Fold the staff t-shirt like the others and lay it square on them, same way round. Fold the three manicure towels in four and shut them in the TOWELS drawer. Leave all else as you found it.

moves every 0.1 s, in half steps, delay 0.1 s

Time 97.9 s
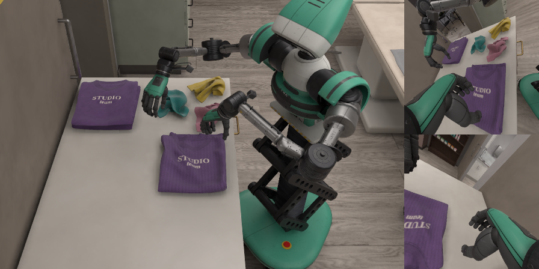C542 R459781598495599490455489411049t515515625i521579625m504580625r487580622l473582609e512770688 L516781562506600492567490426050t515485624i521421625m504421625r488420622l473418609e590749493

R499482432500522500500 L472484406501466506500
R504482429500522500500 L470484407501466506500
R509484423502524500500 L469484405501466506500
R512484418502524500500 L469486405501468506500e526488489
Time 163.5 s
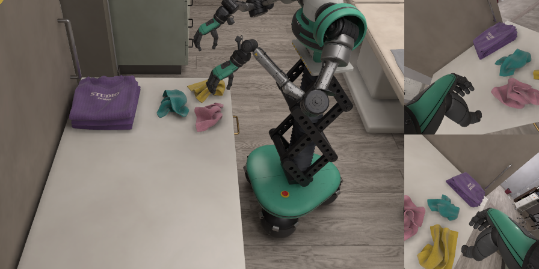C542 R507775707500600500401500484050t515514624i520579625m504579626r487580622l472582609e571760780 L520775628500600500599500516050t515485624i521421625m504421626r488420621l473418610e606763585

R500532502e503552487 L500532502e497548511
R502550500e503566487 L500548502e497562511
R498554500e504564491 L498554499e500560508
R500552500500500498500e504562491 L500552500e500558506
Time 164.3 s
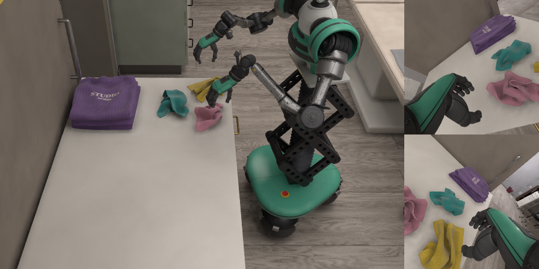C542 R507794708501600499401501484050t515514624i520579625m504579626r487580622l472582609e572782776 L520794628500600500599500516050t515485624i521421625m504421626r488420621l473418610e606783588

R500538500e498554492 L500540500e495552503
R500534500e496554491 L500534500e491552506
R500526502e493554487 L500524502e487550505
R502512500500500502500e495538487 Le489534507
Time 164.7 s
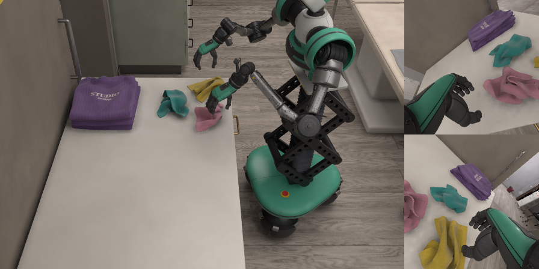C542 R507802708501600499401501484050t515514624i520579625m504579626r487580622l472582609e572793774 L520802628500600500599500516050t515485624i521421625m504421626r488420621l473418610e605794589

Re498516490
R500496500
R502500501
L502502500
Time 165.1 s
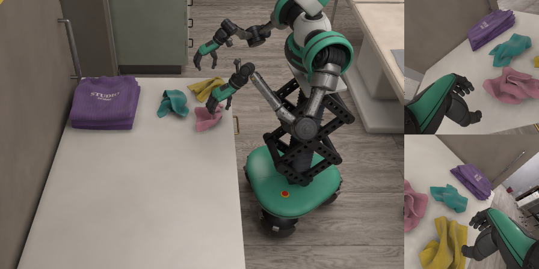C542 R508802707500600500401500484050t515514624i520579625m504579626r487580622l472582609e571799773 L520802629500600500599500516050t515485624i521421625m504421626r488420621l473418610e603799590

hold
R489502497500496500500 L491502504
R473502492500492500500 L480502511
R456502489500484500500 L466502521500498500500
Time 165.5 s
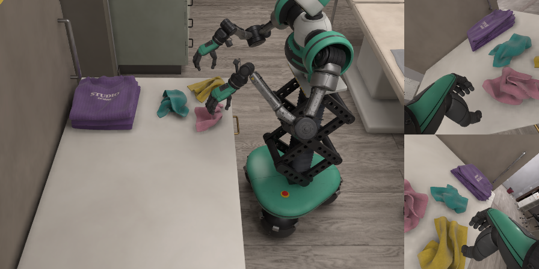C542 R506802707500600500402500482050t515514624i520579625m504579626r487580622l472582609e571798773 L519802629500600500599500516050t515485624i521421625m504421626r488420621l473418610e603798590

R440502484500478500500 L456502528500496500500
R430502483500476500500 L448502532500496500500
R427502482500474500500 L446502532500496500500
R429500479500474500500 L446500532500496502500
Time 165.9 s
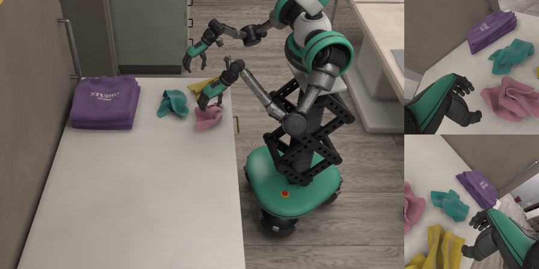C542 R493803704501600500406501467050t515514624i520579625m504579626r487580622l472582609e565796769 L510803635501600500598499518050t515485624i521421625m504421626r488420621l473418610e594798596

R429500481500474502500 L446500532500496502500
R429500481500474502500 L448502532500496502500
R429502481500474502500 L448502532500494502500
R429502479500476502500 L446500532
